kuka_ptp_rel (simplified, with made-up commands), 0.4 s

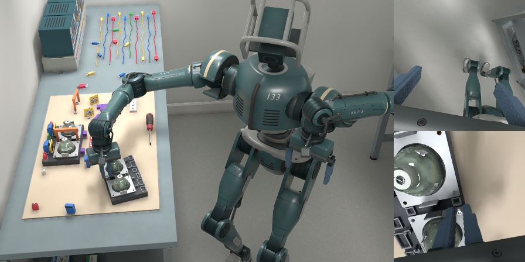R joints 73 55 -71 80 -100 93 -34, 520 -374 50, 0 0 -100, 84 -54 0, 13. L joints -13 128 36 105 131 -96 34, 365 316 323, 0 0 -100, 0 -100 0, 110. Torso joints 371. Base. Camera 1443 740 1339, -63 -48 -61, -60 80 -1

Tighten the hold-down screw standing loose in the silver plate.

R: PTP_REL {A1 1.52, A2 0.36, A3 -2.25, A4 0.24, A5 0.99, A6 -0.90, A7 -46.99}
L: PTP_REL {A1 0.00, A2 0.03, A3 0.02, A4 -0.07, A5 0.03, A6 -0.05, A7 -0.03}
